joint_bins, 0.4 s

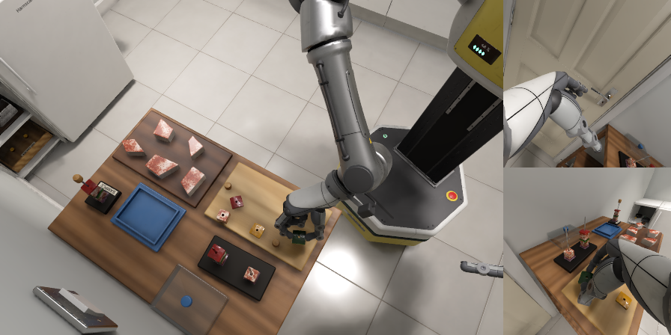R joints 104 29 -108 89 -123 64 -25, 704 2 78, 37 36 -86, 69 -72 0, 13, tips 16 30 122, 18 71 124, 7 47 73, -11 44 65. L joints 18 17 -4 144 -3 -91 98, 582 282 240, 78 -51 -37, -55 -84 2, 104, tips 9 10 133, 25 -112 135, 7 -113 135, -11 -113 131. Torso joints 705. Camera 862 91 834, -22 -35 -91, -79 61 -5

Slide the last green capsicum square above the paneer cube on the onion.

132 113 139 57 165 148 95 0 128 128 128 128 128 128 128 128 128 128 128 128 128 128 128 128 128 128 128 255 128 128 128 128 128 128 128 128 128 128 128 128 128
